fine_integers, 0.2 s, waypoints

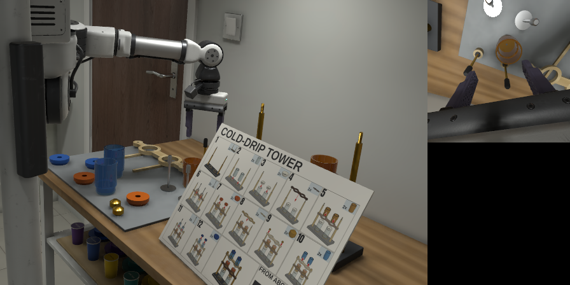R 795 56 168, 1 -1 -100, -37 93 -1, 75. Base. Camera -218 -710 548, 77 56 -30, 60 -79 8
79462,5612,16820,-5911,30794,-145,7458,0,0,0

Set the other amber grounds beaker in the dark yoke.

78436,7563,14620,-5652,30895,-34,7458,1,4,-1
